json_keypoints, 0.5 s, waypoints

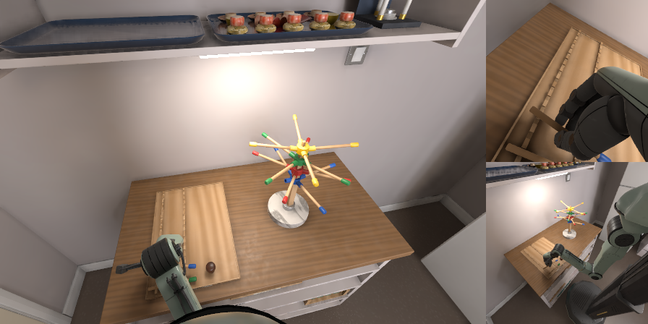R 446 184 74, -15 16 -97, 99 -5 -16, 5, tips 19 41 148, 30 66 149, 8 65 150, -14 52 68. Base. Head -11 43. Camera 112 -15 821, 72 -14 -68, -19 -98 0
{"arm": {"points": [463.9, 164.1, 190.9, 433.4, 184.5, 76.0, 458.3, 183.2, 71.9], "thumb": [19.5, 41.3, 148.3], "index": [30.2, 65.9, 149.4], "middle": [8.2, 65.4, 150.1], "ring": [-13.6, 51.6, 67.7]}, "base": [0.0, 0.0, 0.000], "head": [-0.191, 0.752]}

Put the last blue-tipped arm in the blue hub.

{"arm": {"points": [487.8, 73.4, 199.3, 475.4, 149.5, 106.9, 494.1, 144.4, 102.3], "thumb": [20.5, 52.0, 145.2], "index": [29.4, 61.0, 147.5], "middle": [7.2, 60.5, 147.1], "ring": [-13.6, 50.8, 68.2]}, "base": [0.1, 0.0, 0.000]}
